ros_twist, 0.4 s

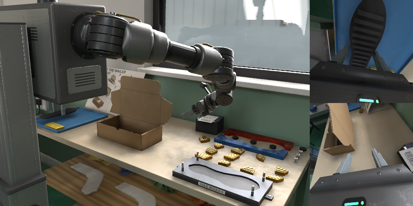R 637 -142 944, -7 82 -57, 100 7 -2, 60. L 423 620 847, 0 0 -100, 3 -100 0, 73. Base. Camera -444 -859 1346, 73 63 -26, 65 -76 1

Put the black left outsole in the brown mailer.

right_twist: {linear: {x: 0.000, y: 0.000, z: 0.000}, angular: {x: 0.00, y: 0.00, z: 0.00}}
right_gripper: {position: 0.060}
left_twist: {linear: {x: 0.005, y: -0.134, z: 0.160}, angular: {x: 0.00, y: -0.01, z: -0.57}}
left_gripper: {position: 0.048}
cmd_vel: {linear: {x: 0.000, y: 0.000}, angular: {z: 0.000}}
